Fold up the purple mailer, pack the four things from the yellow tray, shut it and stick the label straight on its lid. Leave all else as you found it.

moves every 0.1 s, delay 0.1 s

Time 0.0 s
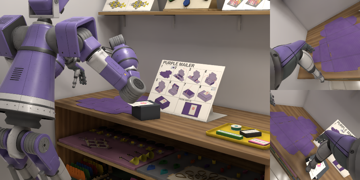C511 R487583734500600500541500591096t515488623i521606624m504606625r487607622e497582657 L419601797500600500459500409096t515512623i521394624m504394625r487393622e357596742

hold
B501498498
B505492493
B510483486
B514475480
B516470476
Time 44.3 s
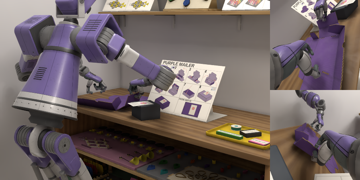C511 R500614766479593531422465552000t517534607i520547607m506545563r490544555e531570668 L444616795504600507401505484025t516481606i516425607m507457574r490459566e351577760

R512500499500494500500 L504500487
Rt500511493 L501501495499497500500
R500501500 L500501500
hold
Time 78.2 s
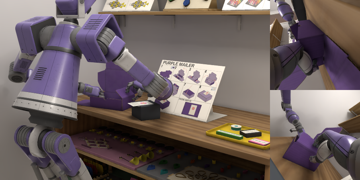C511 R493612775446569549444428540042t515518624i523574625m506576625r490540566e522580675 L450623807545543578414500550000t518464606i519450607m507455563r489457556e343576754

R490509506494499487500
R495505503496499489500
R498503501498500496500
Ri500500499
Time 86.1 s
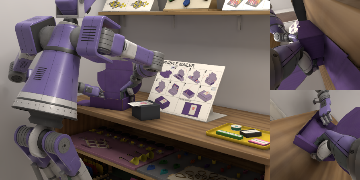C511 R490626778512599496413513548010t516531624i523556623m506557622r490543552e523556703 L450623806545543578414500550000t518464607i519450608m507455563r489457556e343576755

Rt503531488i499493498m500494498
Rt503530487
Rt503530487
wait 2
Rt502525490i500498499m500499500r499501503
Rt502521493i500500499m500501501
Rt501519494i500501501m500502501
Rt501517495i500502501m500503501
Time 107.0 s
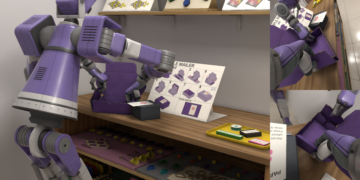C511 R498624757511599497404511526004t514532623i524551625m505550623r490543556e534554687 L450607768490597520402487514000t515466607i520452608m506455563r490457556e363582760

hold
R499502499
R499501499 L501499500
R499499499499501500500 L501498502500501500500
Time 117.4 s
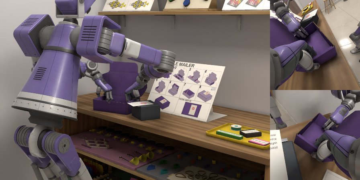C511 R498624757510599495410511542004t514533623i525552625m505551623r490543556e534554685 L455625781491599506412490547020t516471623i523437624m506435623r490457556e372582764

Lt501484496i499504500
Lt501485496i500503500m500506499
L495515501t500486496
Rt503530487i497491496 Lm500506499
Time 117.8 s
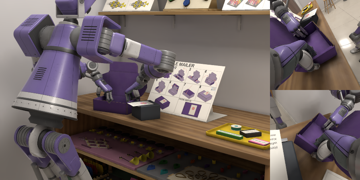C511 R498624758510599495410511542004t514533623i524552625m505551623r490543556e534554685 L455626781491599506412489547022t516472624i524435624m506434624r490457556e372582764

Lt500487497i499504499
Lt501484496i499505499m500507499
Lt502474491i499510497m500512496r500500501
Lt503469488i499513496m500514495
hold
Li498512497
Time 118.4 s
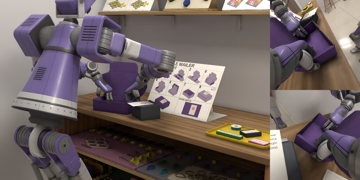C511 R498624757510599495410511542004t514533623i524552625m505551623r490543556e534554685 L455626781491599506412489546021t516471624i524436624m506434624r490457555e372582764

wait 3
Lt502475491i499509497m499512496r499500500
Lt501479493i499507498m499510497
Lt501482495i499506499m500508498
Lt501484496i499505500m500507499
Lt501485496i499504500
Lt500486496m500506499
Lt500487496
Lt500488497i500504499m500506499
Lt501485496i500505499m500507499
Lt502475491i499510497m499512496r501501502
Lt503470488i498513496m499514495r501500501
hold
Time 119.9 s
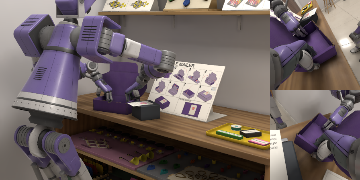C511 R498624757510599495410511542004t514533623i524552625m505551623r490543556e534554685 L455626781491599506412489547021t516471624i523436624m506434624r490457555e372582764

Lt503470488r500500501
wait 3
Lt502475491i499510497m500512496
Lt501479493i499508498m500510497
Lt501482495i500506499m500509498
Lt501484495i500505499m500508498
Lt501485496m500507499
Lt501486496i499504499m499506499
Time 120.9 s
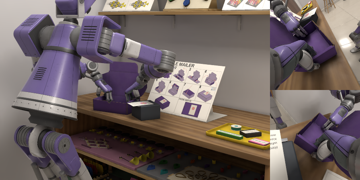C511 R498624757510599495410511542004t514533623i524552625m505551623r490543556e534554685 L455626781491599507412489547022t516471624i523435624m506434624r490456555e372582764

Lt500487497
Lt500488497
Lt501485496i500505499m500507498
Lt502475491i499510497m500512496r500501502
Lt503470488i499513496m500514495
Lt503470488r500500501
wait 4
Lt502475491i498509498m499512496
Lt501479493i498507498m499510497
Lt501482495i499506499m499509498
Lt501484495i500505499m500508498
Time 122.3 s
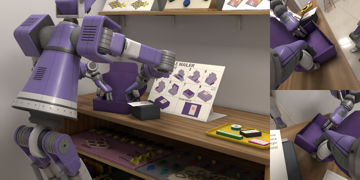C511 R498624757510599495410511542004t514533623i524552625m505551623r490543556e534554685 L455626781490599507412488547021t516471624i523435624m506434624r490456555e372582764

Lt501485496m500507498
Lt501486496i499504499
Lt500487497i499504500m500506499
Lt500488497
L496511500t501485495i500505499m500507498
L497507500498500501500t502475491i499510497m499512496r500501502
L497503499498500499500t503470488i498513496m499514495
L497501499499500496500t503470488
L496501499501500493500t503470488m500514494r500500501
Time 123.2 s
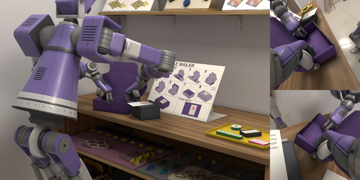C511 R498624758510599495410511542004t514533623i524552625m505551623r490543556e534554685 L455626781491599506412489547021t516471624i523436624m506435625r490456555e372582764

L496501500502500490500
Ri497490496m499483489 L495501500501500488500
L495502501500499488500
L495502501499498488500
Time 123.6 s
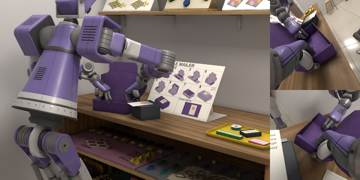C511 R498624758510599495410511542004t514533623i524552625m505551624r490543556e534554685 L454626780503600509412499547019t516470624i523436624m507436624r490456556e366583761

L495503502497498490500
L495503502496499492500
hold
L496504502
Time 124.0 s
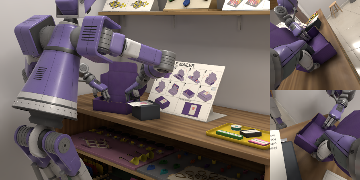C511 R498624758510599495410511542004t514533623i523553625m507551624r490543556e534554685 L453625781517598508412512547018t516470624i522437624m507437624r490456556e360584758

hold
R502502499500500499500
hold
hold
L498501500500499502500t501474490i500510497m499509496r500501499
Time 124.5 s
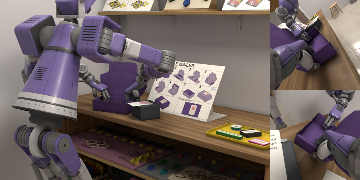C511 R497624758510599496410511542004t514533623i523553625m507551624r490543556e534554685 L453625781518598508412512547017t516469624i522437624m507437624r490456556e360584758

L500499499503499505500t500481493i500506498m499506498
L501498499505499507500t499485496i500504499m499504499
L502498499506500509500t499489497i500503499m499504499
L502499499507500510500t499494498i500502499m500502499
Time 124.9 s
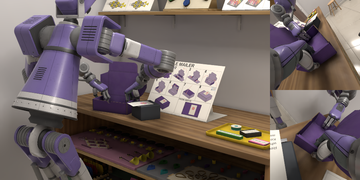C511 R497624758510599495410511542004t515533623i523553625m507551624r490543556e535554684 L453625781512599512412505547018t516469624i523435625m506436624r490456556e361583759

R501502500 L502499499506500510500
Lt499498499i500501500m500502500
L500500500501500503500i500502500m500502500r500501502
Lt499499500m500501500
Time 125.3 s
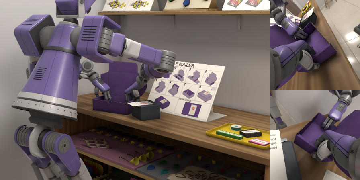C511 R498624758510599495410511542004t515533623i523552625m507551624r490543556e534554685 L453624780500598520412490546020t515470624i524434625m506435625r490457555e365582761

L500500500r500501503
Lt500496499i500504499m500503499
Lt501487496i499508498m499507497
Lt502477492i498512496m499511495
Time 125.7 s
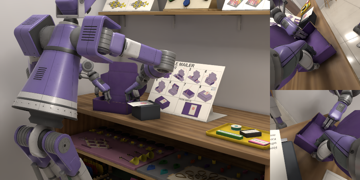C511 R498624758510599495410511542004t515533623i523552625m507551624r490543556e534554685 L453624780499598520412489546020t515470624i524434625m506435625r490458559e365582761

Rt502529487i498491496m498482488 L499500500500500499500t502475491i498514496m499513495r500500499
L498500501501500497500t502481494i499511497m500510496r500499498
L498500501501500496500r500499498
L498501500501500496500r500499498
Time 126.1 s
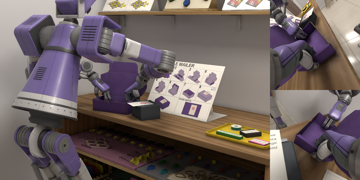C511 R498624758510599495410511542004t514533623i523552625m506551623r490543556e534554685 L453624781502598521412492546015t515466623i523437624m506437624r490457557e364582761

L498501500500501496500t502483494i499511497m499510496
L497500501500501496500
L497500501500500497500
L498500501500500498500t503481493i498513496m500511496
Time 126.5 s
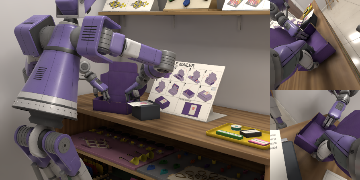C511 R498624758510599495410511542004t514533623i523552625m506551623r490543556e534554685 L452624781507597521412497547013t515465623i524437625m506438624r490457556e361583760

Lt503479491i497514495m500513495
Lt503476490i497515495m500514494
Lt503480492i498512495m499511495
Lt502485495i500508498m499507497
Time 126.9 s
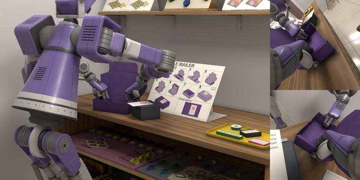C511 R498624758511599495410512542004t514533623i523552625m506551623r490543556e534554685 L452624781508597521412498547004t515461622i522442624m506442623r490456556e360582759

Lt502487495i500507498
Lm500507497
Lt502485495i498509497m500509497
L501500500496499499500t501488496i499508497m500507497
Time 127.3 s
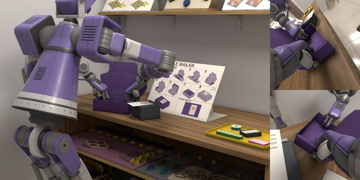C511 R498624758511599495410512542004t514533623i523552625m506551623r490543556e534554685 L452624781508597521412498547005t515461622i523442624m506442624r490456556e360582759

L501500500489499499500t501489497i499506498m500506498
Ri499492497 L501500501485499498500t501490497i499505498m500505498
L501501502485499498500t502491497i499504499m500504498
L501504502487500500500t502488496m500504498
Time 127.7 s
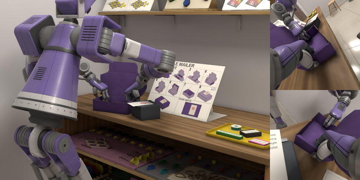C511 R498624758511599495410512542004t514533623i523552625m506551623r490543556e534554685 L452624781510599506411507545005t515464624i523443624m506443624r490456556e361582760

L500506502491500502500t502486495
L500509501496500503500t503483494m500504498
L500513501499500505500t503483494m500503499
L501515501501500508500t502484494
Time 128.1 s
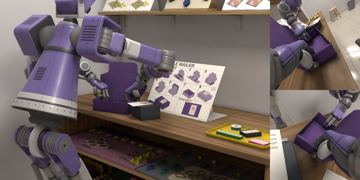C511 R498624758511599495410512542004t514533623i524552625m506551623r490543556e534554685 L452624780509600498411509546005t514465624i523444624m506444623r490456555e364582761

L501516501501500510500
L502516500502500510500t502485495
L501517500502500511500
L501516499501500509500
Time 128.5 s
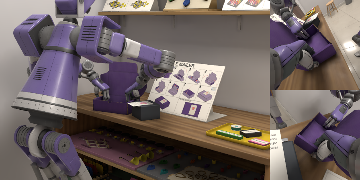C511 R498624757511599495410512542004t514533623i524552625m506551623r490543556e534554685 L453625781499600504411497546005t515464623i523444624m506444623r490457553e367581763

L500515499499499506500
hold
hold
R501500501t502522492i499494498m499487492 L498507500498500503500t501488496r500500502
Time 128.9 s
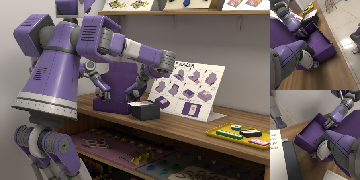C511 R498624757511599495410512542004t514533623i524552625m506551623r490543556e534554685 L453625781493600506411491546005t516465624i523445624m506445623r490457553e369581764

Rt501508498i500498500m500495498 L499502500498500504500t500496499i500501500m500501500r500500501
R500499501t500499500i500501500m499500500 L499501499t500501500i500499500m500500499r500500499
R500499500t499499500m499501500 Lt500502500m500499500r500500499
Rt499499499i500502499m500502499 Lt500502500i500498500m500498500
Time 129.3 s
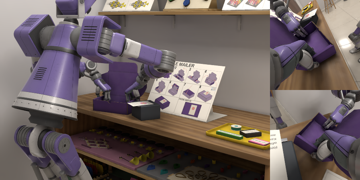C511 R498624758511599495410512542007t514531624i524553625m506552624r490543556e535554685 L453625781490599505412489546008t515467624i523444624m506444623r490457553e370581765

Rt500499500i500503500m500502500 Lt500502500i500498500m500497500
Rt500495500i500508500m500508500r500499502 L500501500500500500500t500505500i500494500m500493500r500501502
R500500500501500501500t500491500i500514500m500516501r500499505 L500500500500500499500t500511500i501487501m500487501r500502507
R501497498504502505500t501494500r500497506 L499495500499500494500t500515500i501482501m500483502r500503512
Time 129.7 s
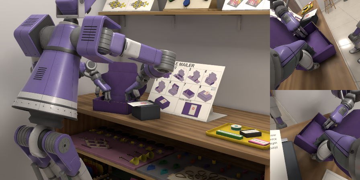C511 R498624758511599495410512542017t514527624i524560625m506559624r490542557e535554684 L453625780490599505412489546017t515471624i523439624m506438623r490458554e370581765

R502492496508504509500t501498500m501508501r500498506 L497487500498500488500t500515500i501483501m500483501
R502483496508504507500t501501501r500499505 L497477500499500489500m500489501r500500507
R500475498506501503500e508489487 L499469500501500493500i500495500r500500504
R499466500505500500500r500500502 L500463500503500496500r500500501
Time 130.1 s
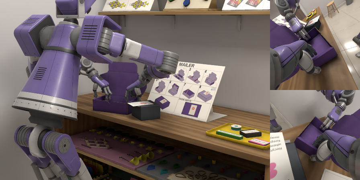C511 R498619757502600504411500546031t515523624i524569625m507570625r490540564e537555677 L452618780503600504411501546052t515487624i524420625m506419625r490460566e365580763

R498462501505500501500i500501500 L499462500502499496500i500499500
R490468505504501505500 L497468502497497496500
R481482511503501511500 L496477504492495495500
R473494517502501515500 L494482506488493494500
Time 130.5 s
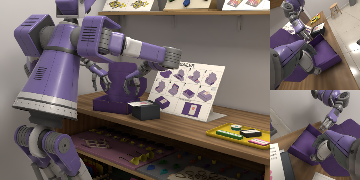C511 R495605758497599511412492547031t515524625i524570625m507570625r490540566e540549674 L452603781509600503410507543054t515488624i524419625m506419625r490460566e362577766

R470500520502501517500 L493483507485491494500
R473510517501500515500 L493483507484491494500
R481520513501500511500e488520511 L493484506485491493500
R490532509501500506500e488520508 L492484506485490493500
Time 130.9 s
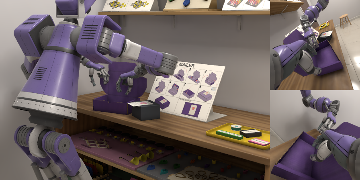C511 R483606766476596513416473547031t515524625i524570625m507570625r490540566e536556680 L450596783519597484407523529054t515488624i524419625m506419625r490460566e359576765

R498539505e488520505 L492484507485491494500
R501537503e489518504 L493484507485491494500
R502529504 L493485506485491493500
R503521505 L492485506484491493500
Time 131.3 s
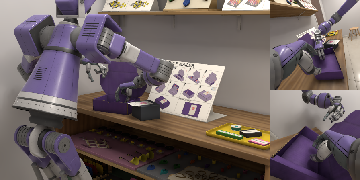C511 R482621768473595514417469547031t515524625i524570625m507570625r490540566e531564683 L447589785531589468407536510054t515488624i524419625m506419625r490460566e355576763

R502515504 L492484506484491493500
R502512503 L493484506485491494500
R501511501 L493486505485491494500
R500511500 L495487506485491494500
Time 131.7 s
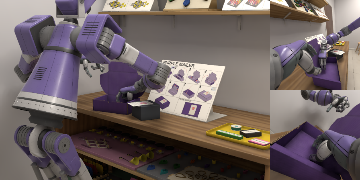C511 R483626770473595514417469547029t517525624i524570625m507570625r490540566e528568685 L444581787544577454411544489054t515488624i524419625m506419625r490460566e352577760

Rt497497500 L498489508485491494500e494503493
Rt497496501 L502489511488493495500
Rt496495501 L507491513492495496500
L519492518496497498500
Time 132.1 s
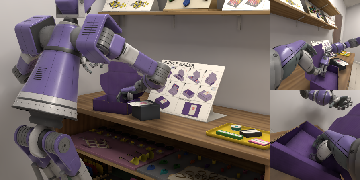C511 R483626770474595514417470547028t517527623i524570625m507570625r490540566e527568685 L444576790556563447417547470054t515488624i524419625m506419625r490460566e350578758

Rt495494502 L528495522
L528496522500500500500
Rt495493502 L521498517
Rt494492501 L512499510
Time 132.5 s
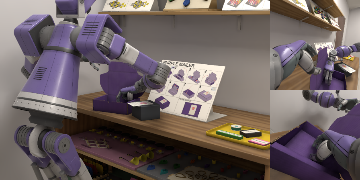C511 R483626770474595513417470547028t517527624i524570625m507570625r490540566e527568685 L454573797557561446418547468054t515488624i524419625m506419625r490460566e360578764

hold
Rt493491501
hold
hold
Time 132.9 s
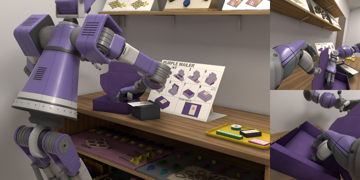C511 R483626770474596513417470547029t517526624i524570625m507570625r490540566e527568685 L456573799557562446418548468054t515488624i524419625m506419625r490460566e364577765

R499510499501500501500t493491501
Rt492490501 L501501502
L501502503
hold
Rt492489502
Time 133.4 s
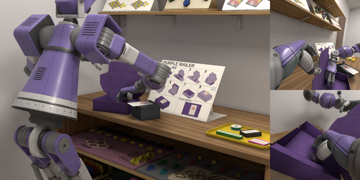C511 R483626769473595514417470547029t516526624i524570625m507570625r490540566e527568685 L456573799557562446418548468054t515488624i524419625m506419625r490460566e364577765

hold
hold
Rt492488501 L511500495t500494500i500506500m500506500
R500511500 L522500489500499500500t500488500i500511500m500511500
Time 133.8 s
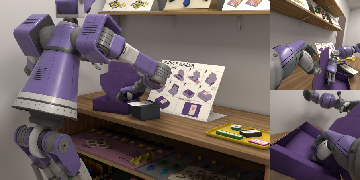C511 R483626769473595514417470547029t516525625i524570625m507570625r490540566e528568685 L456573799557562446418548468054t515488624i524419625m506419625r490460566e364577765

Rt492488500 L526499487t500495500i500502500m500502500
L523499489501499499500t501486498i499506499m500506498r500499498
Rt492487500 L516500493506499496500t500499500i500504500m500504500r501500500
L507501497511500494500t500499500r500500501
